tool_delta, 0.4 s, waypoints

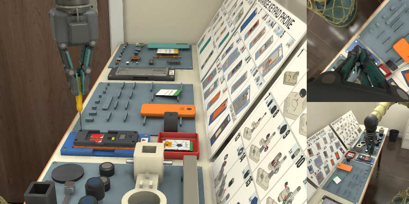R -152 277 749, -2 100 1, 93 1 38, 6. Base. Camera 404, 0 39 92, 100 0 0

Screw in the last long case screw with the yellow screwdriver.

R500499500500500406494 B500500500
